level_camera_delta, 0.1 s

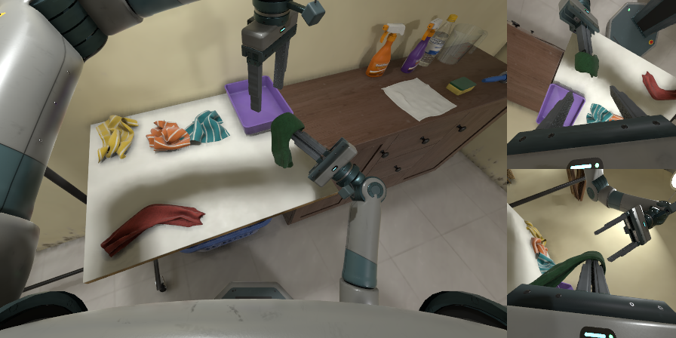R 93 430 413, -78 -33 53, 55 -77 33, 4. L 34 349 452, 1 100 0, -56 0 -83, 90. Base. Head 0 56. Camera 1446, 0 83 56, 100 0 0

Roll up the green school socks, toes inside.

R498499501518507489496 L500500500 B500500500 E500500
